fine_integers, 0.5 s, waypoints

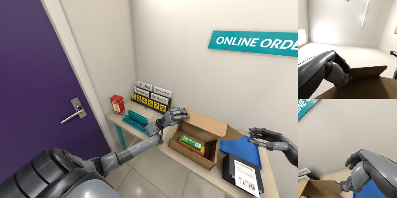R 593 -245 195, 21 88 -42, 97 -23 1, 48, tips 17 14 124, 26 79 125, 6 79 125, -15 79 121. L 535 54 219, 58 -80 14, 20 -2 -98, 0, tips 17 -40 123, 24 -54 124, 6 -55 125, -13 -56 123. Base. Camera 124 43 612, 69 40 -60, 50 -87 0
59308,-24520,19499,-17262,-13723,-11059,4846,1695,1383,12373,2643,7867,12496,560,7891,12521,-1544,7890,12118,53538,5357,21861,-4103,17072,-18649,0,1664,-3954,12280,2411,-5389,12411,560,-5534,12492,-1330,-5558,12261,0,0,0

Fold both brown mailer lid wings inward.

59241,-24427,19415,-17268,-13718,-11050,3247,1693,2240,12382,2510,6916,12499,560,6866,12524,-1514,7053,12123,53409,5803,24737,-8268,19886,-18484,187,1664,-3854,12280,2416,-5656,12444,560,-5753,12515,-1331,-5763,12247,1,0,-2
